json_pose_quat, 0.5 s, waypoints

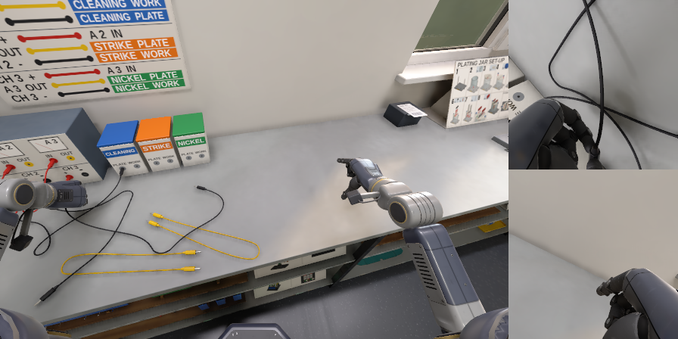R 535 -276 108, 47 15 -87, 88 0 48, 72, tips 15 -12 123, 16 105 124, 6 44 74, -10 40 66, -21 39 60. L 471 578 73, 35 76 -54, -50 64 58, 1, tips 18 -35 106, 19 -57 108, 7 -45 63, -10 -43 56, -22 -42 51. Base. Head 0 46. Camera 113 1 581, 70 0 -72, 0 -100 0
{"right": {"position": [0.535, -0.276, 0.108], "rotation": [0.123, 0.671, 0.696, 0.226], "gripper": 0.072, "thumb": [0.015, -0.012, 0.123], "index": [0.016, 0.105, 0.124], "middle": [0.006, 0.044, 0.074], "ring": [-0.010, 0.040, 0.066], "little": [-0.021, 0.039, 0.060]}, "left": {"position": [0.471, 0.578, 0.073], "rotation": [0.278, -0.167, 0.863, 0.388], "gripper": 0.001, "thumb": [0.018, -0.035, 0.106], "index": [0.019, -0.057, 0.108], "middle": [0.007, -0.045, 0.063], "ring": [-0.010, -0.043, 0.056], "little": [-0.022, -0.042, 0.051]}, "base": [0.000, 0.000, 0.000], "head": [-0.001, 0.799]}

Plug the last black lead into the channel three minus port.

{"right": {"gripper": 0.071, "index": [0.016, 0.106, 0.124], "middle": [0.006, 0.043, 0.075], "ring": [-0.009, 0.041, 0.067]}, "left": {"position": [0.546, 0.589, 0.058], "rotation": [0.331, 0.052, 0.860, 0.385], "gripper": 0.000, "thumb": [0.018, -0.041, 0.103], "index": [0.020, -0.052, 0.105], "little": [-0.021, -0.042, 0.051]}, "head": [-0.001, 0.801]}
